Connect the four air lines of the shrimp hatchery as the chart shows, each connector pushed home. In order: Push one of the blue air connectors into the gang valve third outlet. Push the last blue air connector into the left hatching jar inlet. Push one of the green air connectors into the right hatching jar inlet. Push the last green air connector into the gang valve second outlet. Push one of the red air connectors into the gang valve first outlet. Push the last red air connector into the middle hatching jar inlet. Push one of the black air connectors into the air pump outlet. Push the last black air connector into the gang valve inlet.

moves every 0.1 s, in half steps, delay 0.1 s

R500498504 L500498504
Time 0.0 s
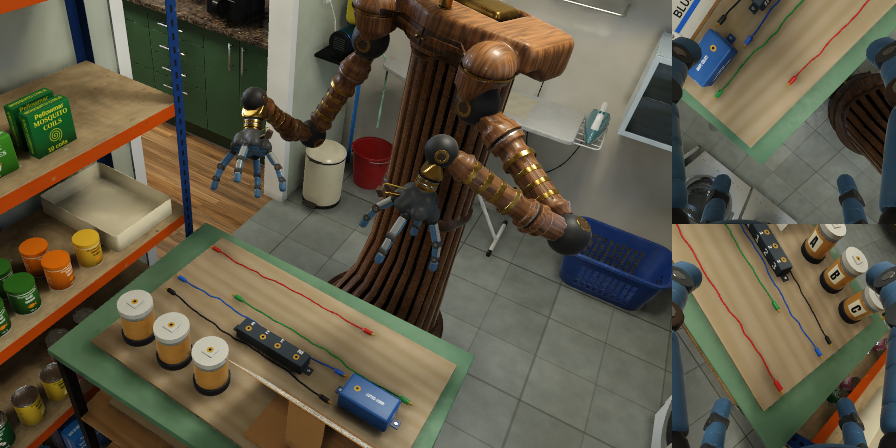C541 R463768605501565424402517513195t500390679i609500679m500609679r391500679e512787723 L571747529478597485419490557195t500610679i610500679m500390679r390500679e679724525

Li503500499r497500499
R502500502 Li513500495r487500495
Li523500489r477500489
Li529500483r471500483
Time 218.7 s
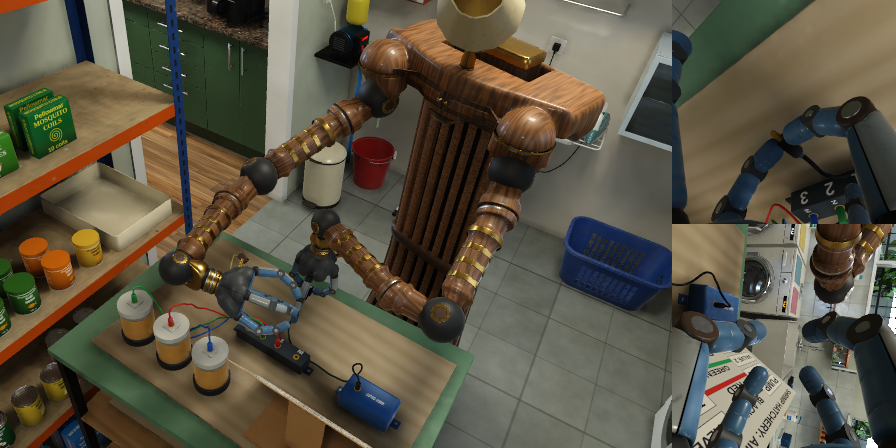C541 R502763478595530490513432427056t500462679i538500679m500538679r462500679e475740583 L520818543491600501590509457008t500513662i617500677m500485662r378500674e601751467

L523460434497534512500e566450449
L523460436497532512500r504500502
L525460436495532512500
L523460434495534512500
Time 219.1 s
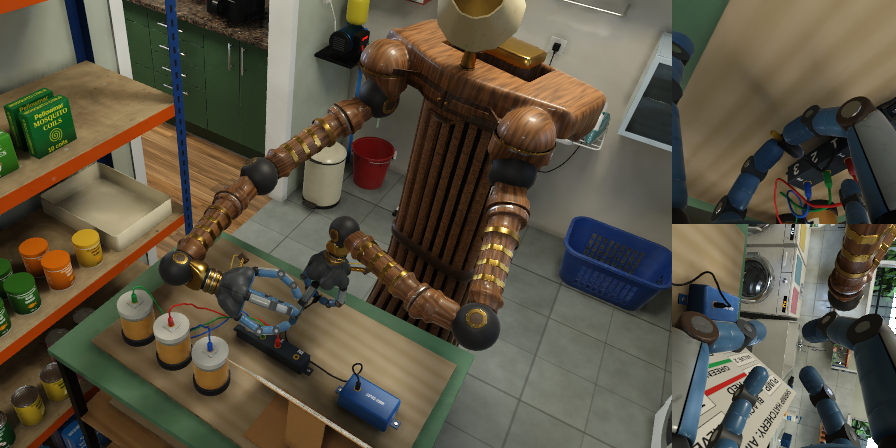C541 R502763478595530490513432427056t500462679i538500679m500538679r462500679e475740583 L525809528482598502574515434008t500513662i616500677m500485662r384500676e617740457

L523462434495532512500
L523462434493532511500
L525460434493532511500e579450476
L523460436493532511500
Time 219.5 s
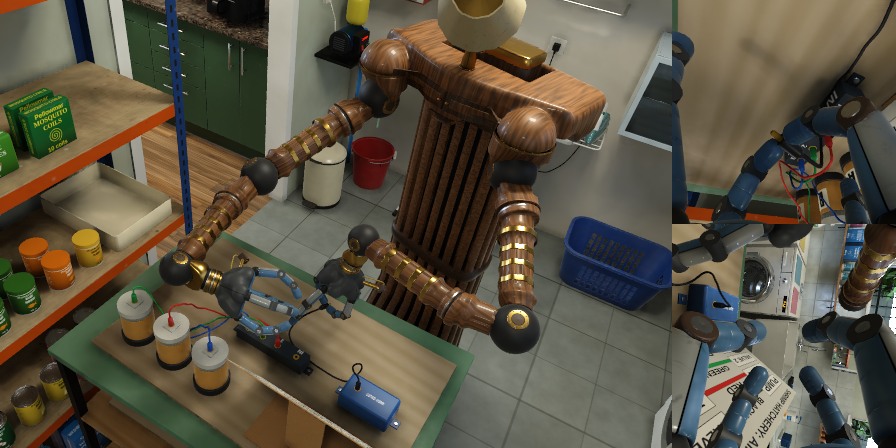C541 R502763478595530490513432427056t500462679i538500679m500538679r462500679e475740583 L530801513473596503553517417008t500513662i616500677m500485662r385500677e636730450

L523460436491532513500
L523460436491532513500
L523460436491530513500
L521460436489530513500
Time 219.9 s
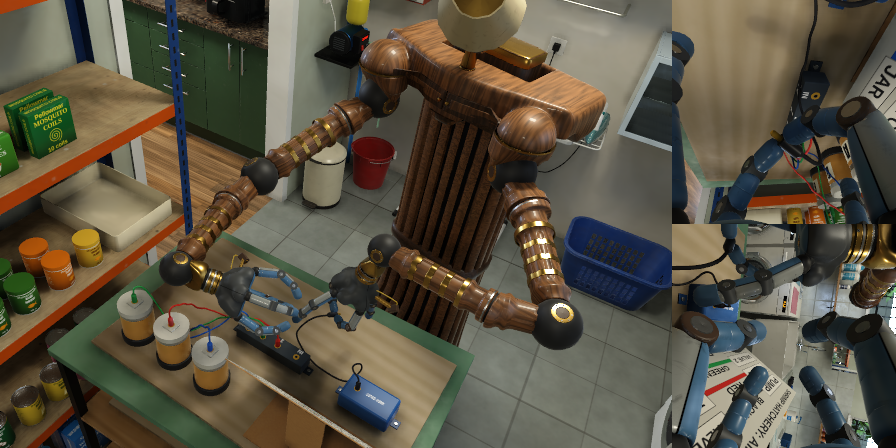C541 R502763478595530490513432427056t500462679i538500679m500538679r462500679e475740583 L535792498465594504528515405008t500513662i616500677m500485662r385500677e655721449

L523460436489532513500e574460504
L523460436489530513500e574466508
L521460438486530515500e569472511
L520464442487528513500
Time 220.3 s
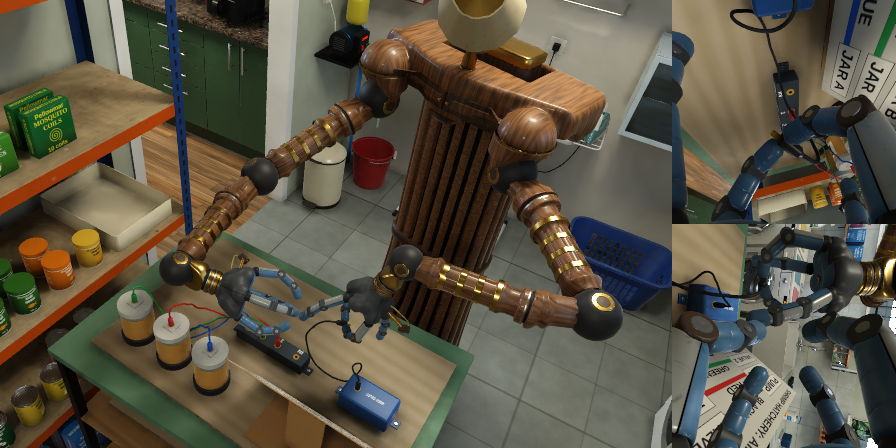C541 R502763478595530490513432427056t500462679i538500679m500538679r462500679e475740583 L540783483457590505504507400008t500513662i616500677m500485662r385500677e672713451

L517470452489522511500
L509480473493512507500
hold
hold
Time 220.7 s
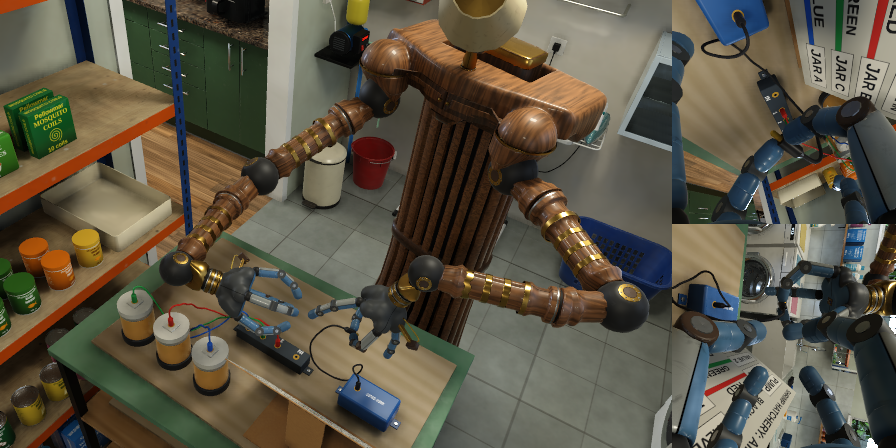C541 R502763478595530490513433427056t500462679i538500679m500538679r462500679e475740583 L543778474451587505489500401008t500513662i616500677m500485662r385500677e679711453

hold
hold
hold
L502498504
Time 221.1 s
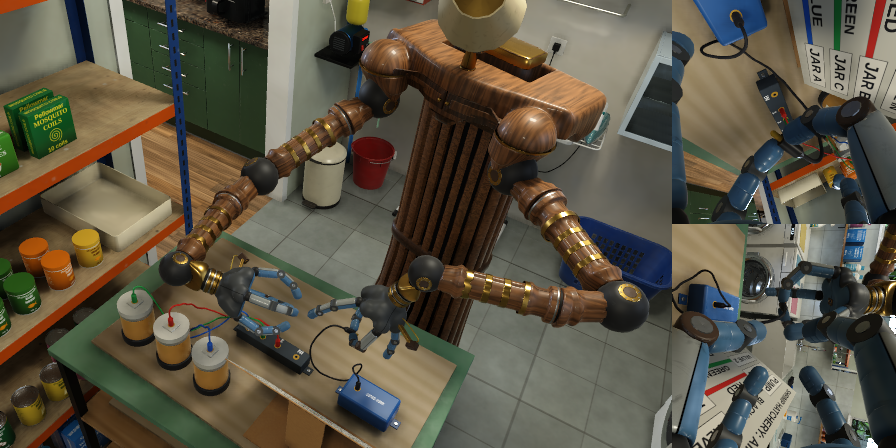C541 R502763478595530490513432427056t500462679i538500679m500538679r462500679e475740583 L542778474452587505490500401008t500513662i616500677m500485662r385500677e679711453

L499498506
hold
hold
hold
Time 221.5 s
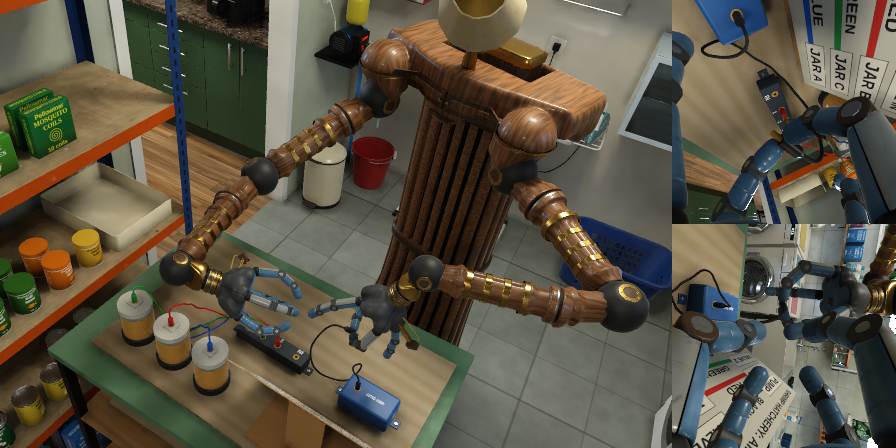C541 R502763478595530490513433427056t500462679i538500679m500538679r462500679e475740583 L542778474452587505490500401008t500513662i616500677m500485662r385500677e679711453

R526510501500498496500
R555522498501496494500t500503500i496500500m500497500r503500500
R579528496t500503499i495500498m500495498r504500498
R591526495t500510496i485500494m500485494r515500494e515538508
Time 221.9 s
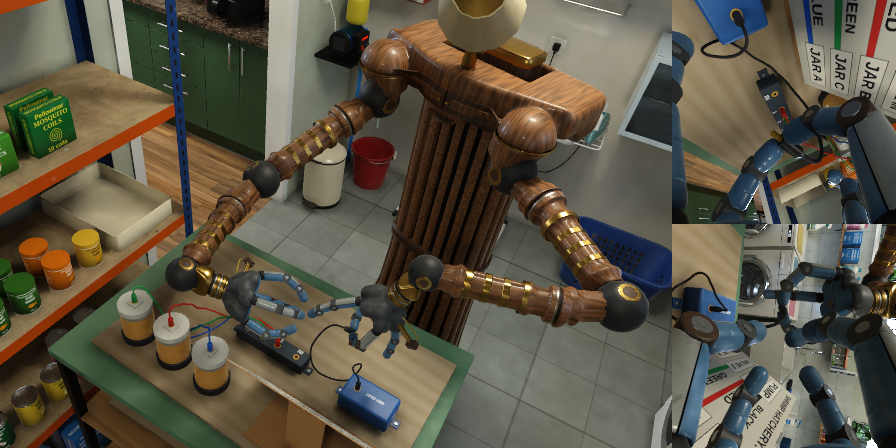C541 R510766477596527492513433427053t500464679i536500679m500536679r463500679e478746583 L542778474452587505490500401008t500513662i616500677m500485662r385500677e679711453

R591524495t500504500i496500500m500496500r504500500
R583520497t500502501i499500502m500499502r501500502
R571518497t500501502i501500503m500501503r499500503
R557516498t500503501i497500501m500497501r503500501
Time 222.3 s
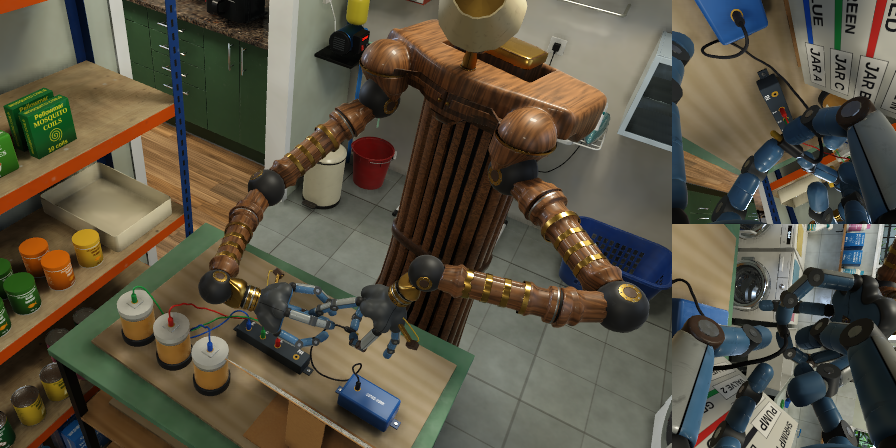C541 R530772476596527492513433427041t500469678i530500679m500530678r469500678e481754585 L542778474452587505490500401008t500513662i616500677m500485662r385500677e679711453

R540510500t500501499i498500499m500498499r502500499
R526506501t500509496i486500494m500486494r514500494
R512500503t500502500i498500500m500498500r502500500
R504498504t500502502i499500502m500499502r501500502
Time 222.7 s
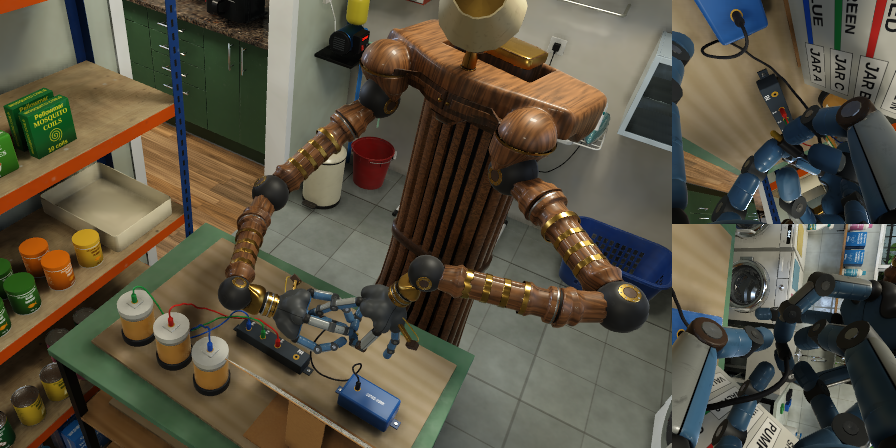C541 R538774475596527492513433427027t500475677i522500676m500522676r477500676e483757585 L542778474452587505490500401008t500513662i616500677m500485662r385500677e679711453

R502498504t500500502i501500503m500501503r499500503
Rt500504501i497500501m500497501r503500501
Rt500505500i495500500m500495500r505500500
Rt500505500i494500500m500495500r505500500
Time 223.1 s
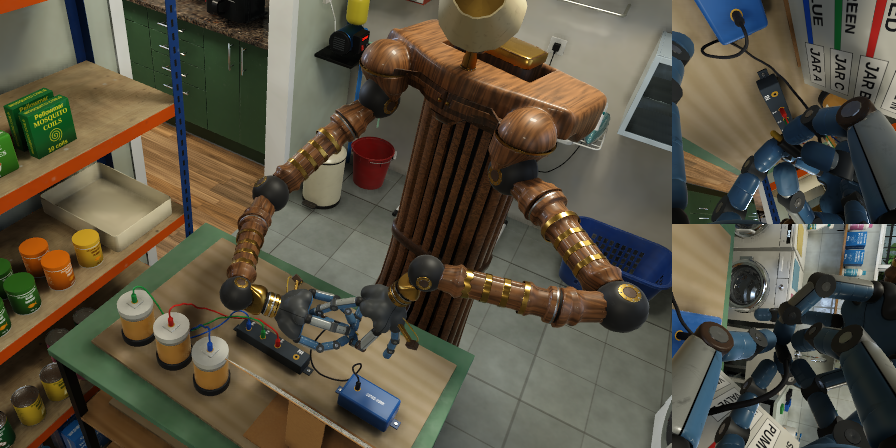C541 R538774475596527492513432427025t500477679i522500679m500522679r477500679e483757585 L542778474452587505490500401008t500513662i616500677m500485662r385500677e679711453

Rt500506500i494500500m500495500r505500500
Rt500505500i494500500m500494500r505500500
Rt500506499i493500499m500494499r506500499
Rt500504499i493500499m499493499r507500499
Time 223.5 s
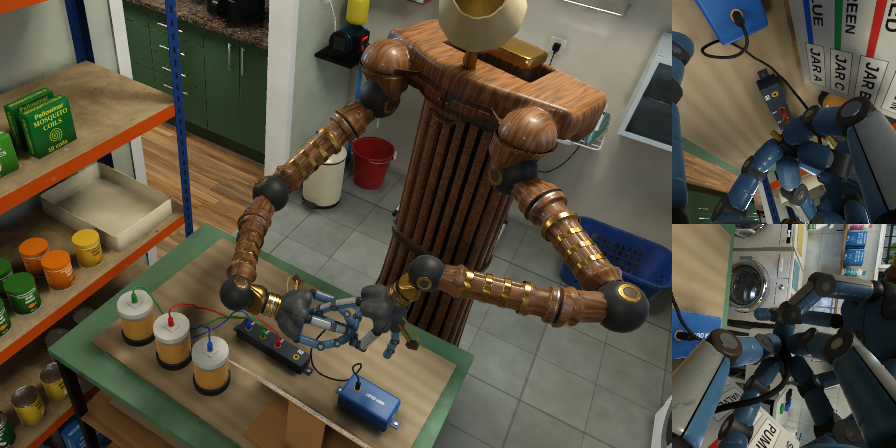C541 R538774475596527491513432427015t500483680i517501680m501517680r481500680e483757585 L542778474452587505490500401008t500513662i616500677m500485662r385500677e679711453

Rt500501499i497499498m499492498r508500498
Ri498499498m499492498r509501498
Rm499496498r510501498 L500498504
hold
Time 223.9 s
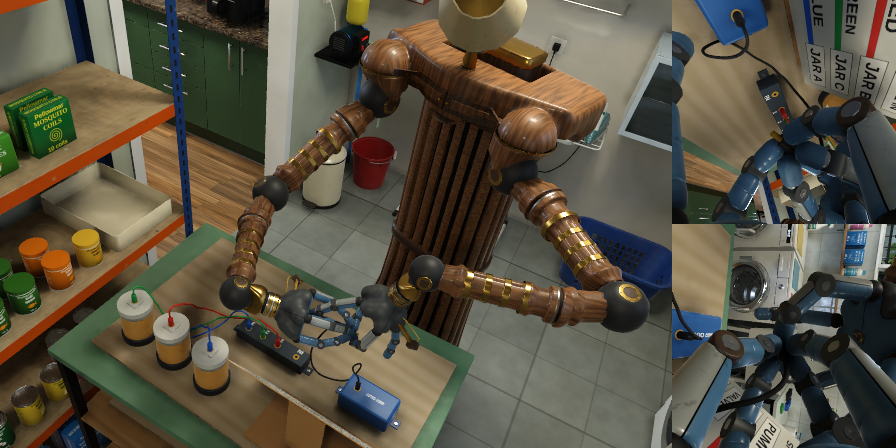C541 R538774475596527491513432427012t500483679i516500680m501514681r483498682e483757585 L543778474452587505490500401008t500512662i616500677m500485662r385500677e679711453

Rt500504498i493500497m498491496r510502495 Lt500495497m501509495
Rt500514492i478500487m498476486r524502485 Lt500498499m500503498
Rt500523486i466500476m498464475r537502473 Lt500501500m500500499
Rt500527482i461500470m498459468r542503467 Lt500502500m500499499
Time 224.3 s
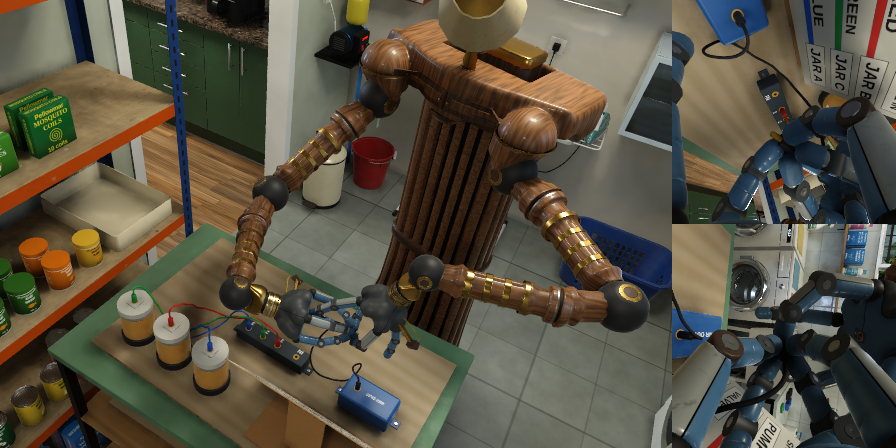C541 R538774475596527491513432427009t500485679i514501679m502513680r486497681e483757585 L543778474452587505490500401008t500512662i616500677m499484663r385500677e679711453

Ri463499471 Lt500503500m501498500
Rt500525483i463498472 Lt500503500m501498500
Lt500508501i507500497m501494501r493500497
Rr540504468 Lt500511501i517500491m501491501r481500490
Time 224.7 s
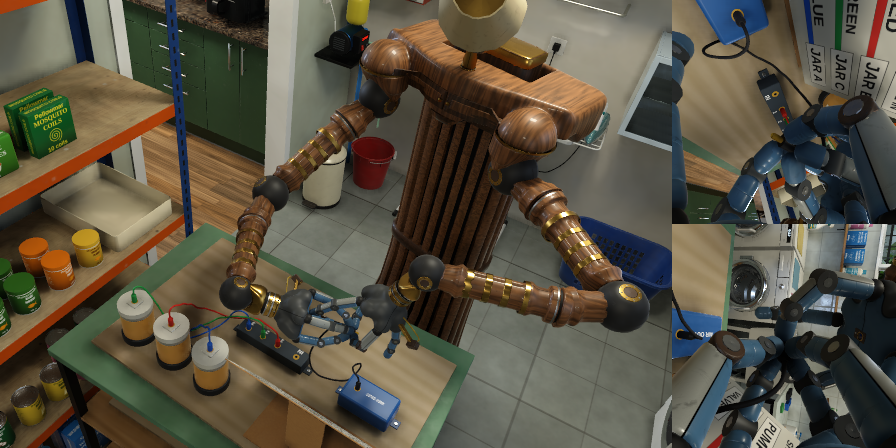C541 R538774475596527491513432427007t500486678i513501679m502512680r487497680e483757585 L543778474451587505490500401012t500515661i616500677m499483661r384500677e679711453

Lt500511502i521500487m501490501r480500489
Rt500523485i466498475m498463472r537504472 Lt500505501i519500487m501492502r481500488
Rt500524484i465498474m498462470r538504470 Lt500500501i513500490m501497502r481500487
Rt500525483i464498473m498460469r540504469 L498496504t500498500i508500493m500502500r480500485
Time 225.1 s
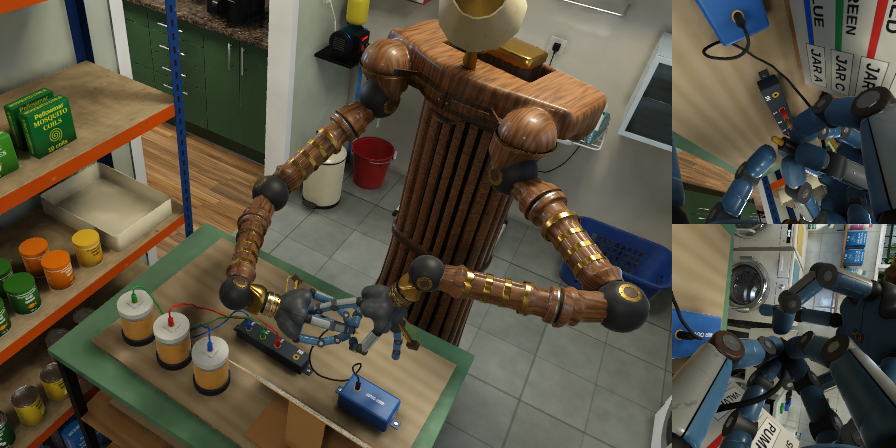C541 R538774475596527491513432427007t500486678i513501679m501512680r487498680e483757585 L543778474452588505490500401034t500526663i639500663m500473663r372500671e679711453

Lr479500483
L498494504t500499500i503500497m500503500r478500482
L500492504m500502500r478500480
L510488503r477500479
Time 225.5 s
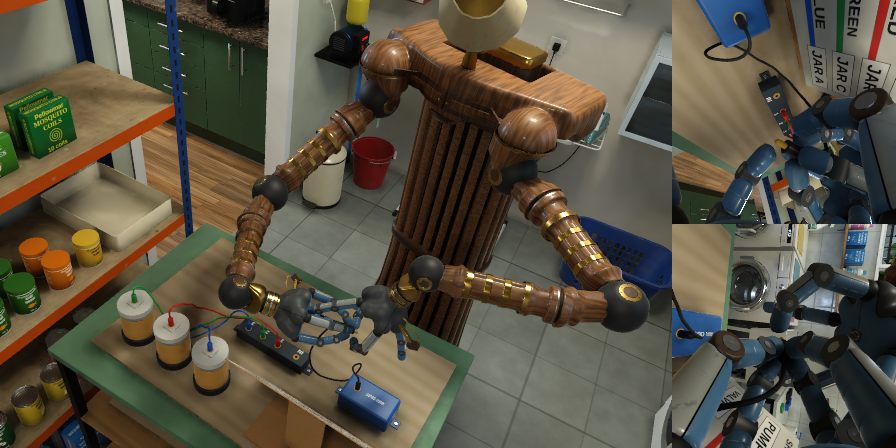C541 R537774475596528491513432427007t500486678i513501679m501512680r487498680e483757585 L543779474452588505490500401029t500524663i645500658m500476663r368500669e679710453

L520478500r477500479
L534452485r477500477
L544432468
Rt500523485i467497476m499463472r537505472e505498492 L536436441r494499493e543466517
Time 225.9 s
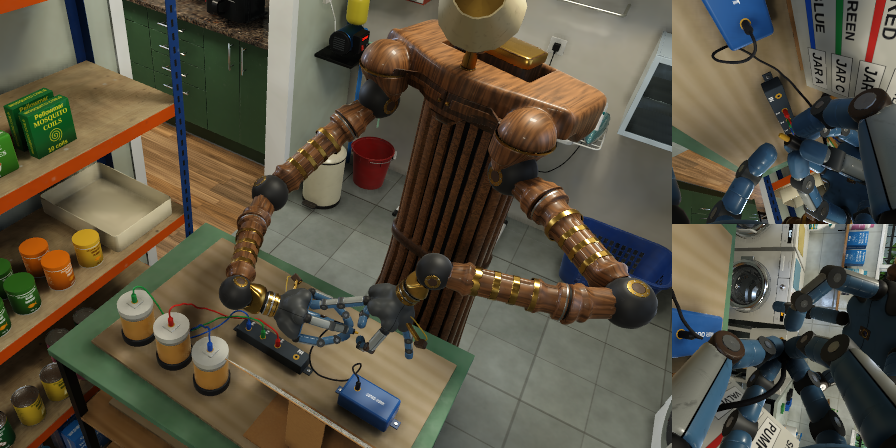C541 R538774475596528492513433427007t500486678i513501679m501512680r487498680e483757585 L549772471452588505490500401028t500524663i646500657m500476663r346500650e688705456

Rt500518489i474496483m499470480r530505479 L519450416r507500508e521474508
Rm498470479 L498464401r509500510e496488498
L486474406r506500506e479498490
L488484444r503500503
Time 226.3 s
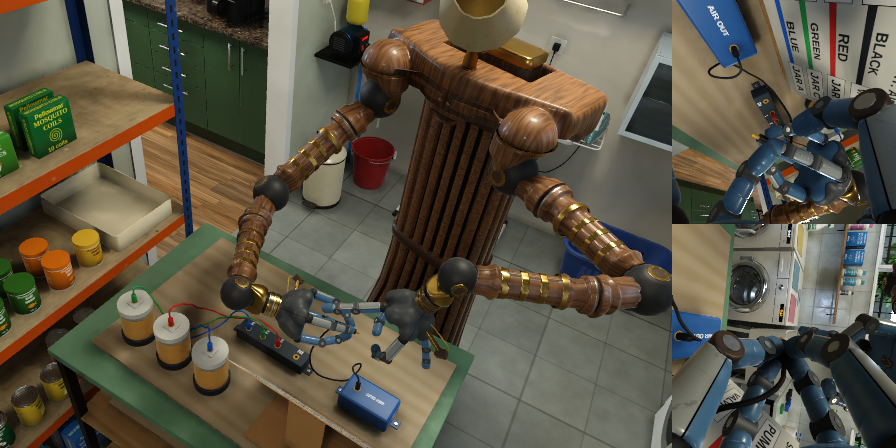C541 R538774475596527491513432427007t500485678i514501679m502512680r487498680e483757585 L552762452452587505489500401028t500524663i646500657m500476663r351500655e690701456

hold
Lr501500501
hold
hold
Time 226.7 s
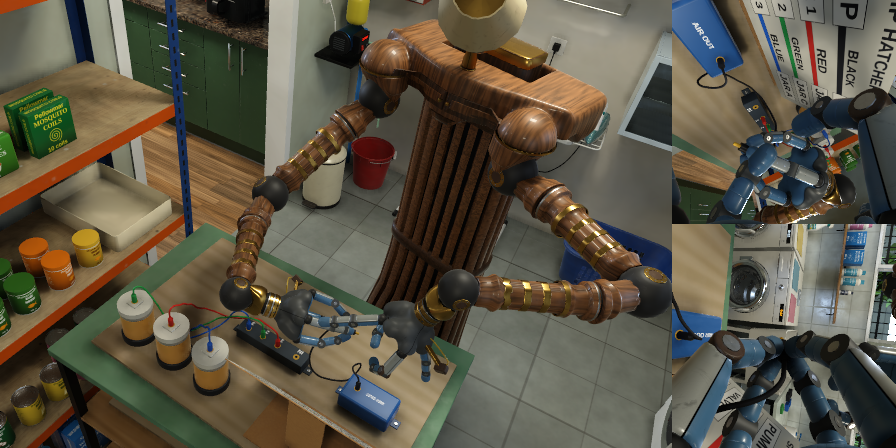C541 R538774475596527492513432427007t500485678i514501679m502512680r487498680e483757585 L552760447452587505490500401028t500524663i646500657m500476663r353500657e690701456

hold
L498500502
L498500502
hold
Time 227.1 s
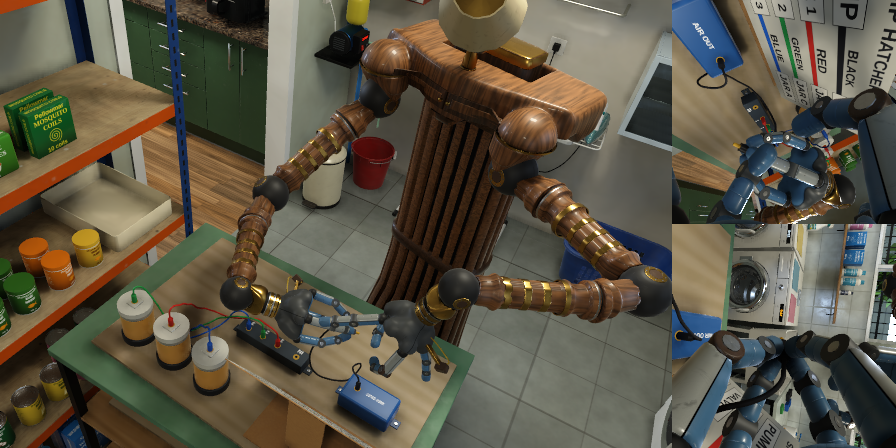C541 R538774475596527492513432427007t500485678i514501679m502512680r487498680e483757585 L551761447452587505490500401028t500524663i646500657m500476663r353500657e689702456

hold
R493504507495498512500
R485508512490496521500e482474500
R480508516487492527500t500519487i472496481m498468477r532505477
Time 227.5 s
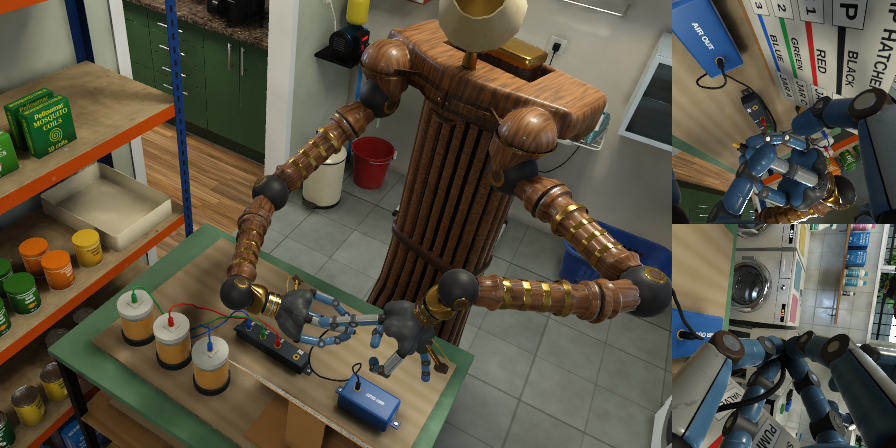C541 R537775475594532492517431429007t500485678i514501679m502512680r487498680e481755586 L551761447452587505490500401028t500524663i646500657m500476663r353500657e689702456

R478512518485490531500
R478512516485490533500
R478512518487488533500t500518489i473496483m498470479r531506479
R480512518487486531500t500521487i470496480m498467476r534506476
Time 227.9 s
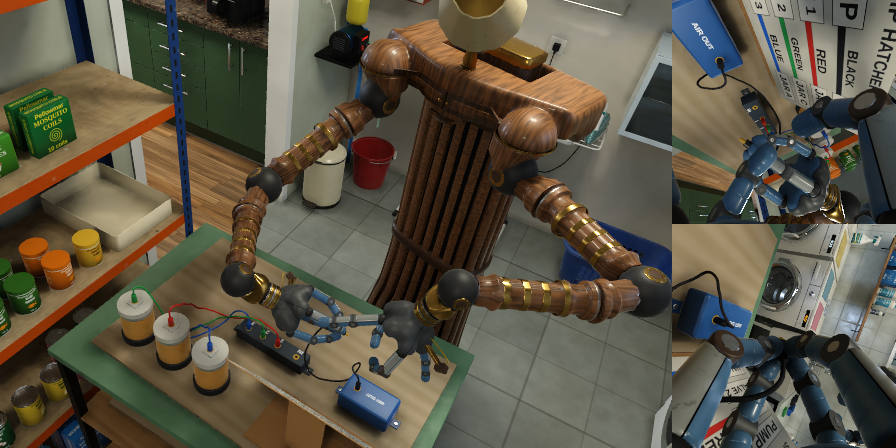C541 R532779478585552493538430439007t500485678i514501679m502512680r487498680e476749588 L551761447452587505490500401028t500524663i646500657m500476663r353500657e689702456

R480514516489486531500t500523485i467496476m498463472r537505472e482462498
R480514516489486533500t500518489i474496482m498470479r530506479e482462496
R478512516489484533500t500521487i470496480m498467476r533506476
R480512516491484531500t500523485i467496476m498463472r537505472
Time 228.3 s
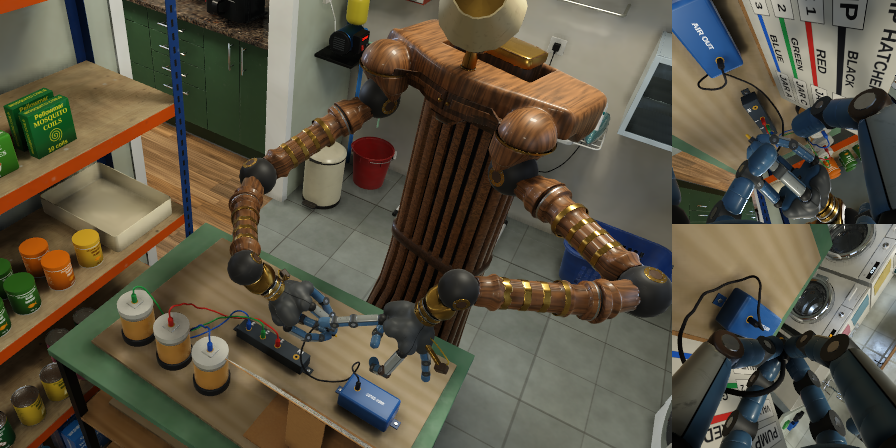C541 R527783481571571496560437452007t500485678i514501679m502512680r487498680e472743589 L551761447452587505490500401028t500524663i646500657m500476663r353500657e689702456

R480512516491484531500t500521487i470496480m498467476r534506476
R480512516491482529500t500520488i472496481m498468477r532506477
R480514518493482529500t500521487i470496480m498467476r534506476
R480514518495482532500t501519487i472496481m498468477r532506477e493466489
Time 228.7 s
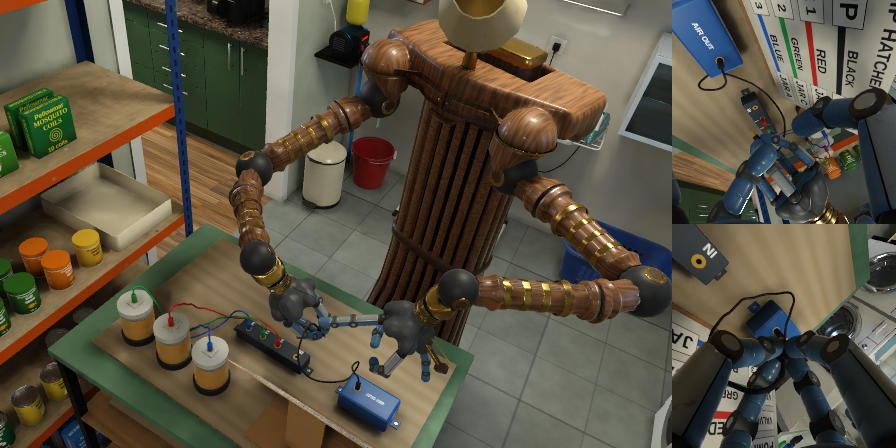C541 R521787484553585499579450465007t500485678i514501679m502512680r487498680e469737589 L551761447452587505490500401028t500524663i646500657m500476663r353500657e689702456

R480514518495480532500t501522486i469496478m498465474r535505474e493464489
R480514516495480530500t500524484i464499473m498462471r539502470e497470486
R482516514497480530500t500523485i465499474m498463472r538502471e499472486
R484520514499478530500t500519488i471499480m498468478r532502477
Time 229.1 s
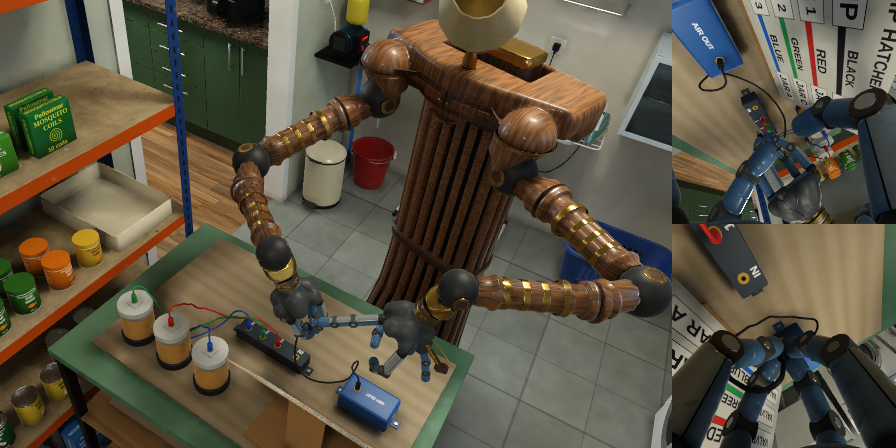C541 R516791487532595501593469480007t500486678i513501679m502512680r487498680e468730588 L551761447452587505490500401028t500524663i646500657m500476663r353500657e689702456

R484522514499480528500t500522486i468499476m498465474r535502473
R485532512499484524500t500519488i471499480m498468478r532502477
R485542512500488518500i472499481m498470479r531503478
R489548511t500518489r531503479
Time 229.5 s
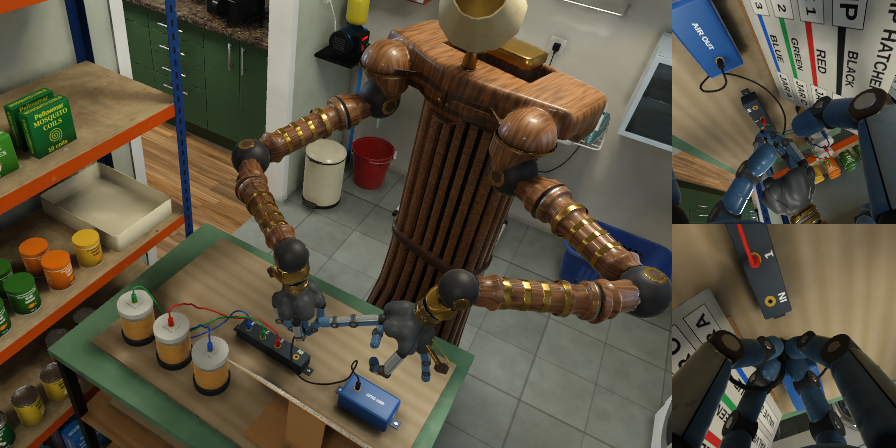C541 R512798490513599504599488494007t500485678i513501679m501512680r487497680e468728586 L551761447452587505490500401028t500524663i646500657m500476663r353500657e689702456

R493548507500498502500e506518499
R497530506
Rt500519488i471499480m499468478r532503477
Ri472499481m499470479r531503478
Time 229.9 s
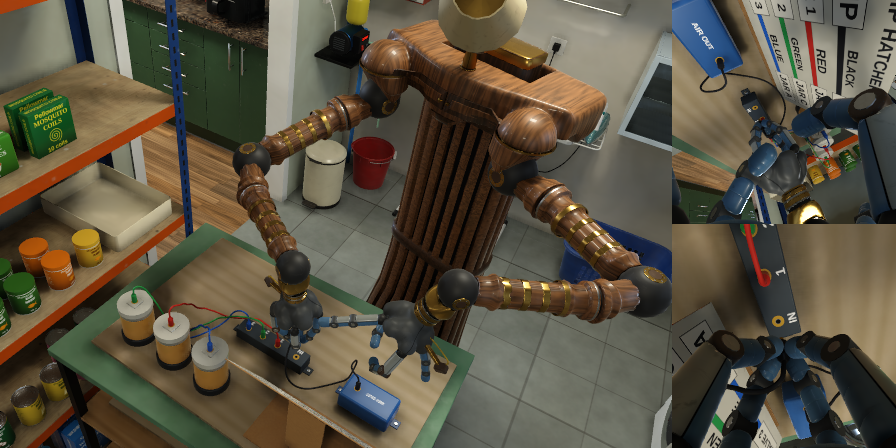C541 R510807491510599504599490496007t500485678i513501679m501512680r487497680e469731587 L551761447452587505490500401028t500524663i646500657m500476663r353500657e689702456

Rt500518489
hold
hold
R498500504
hold
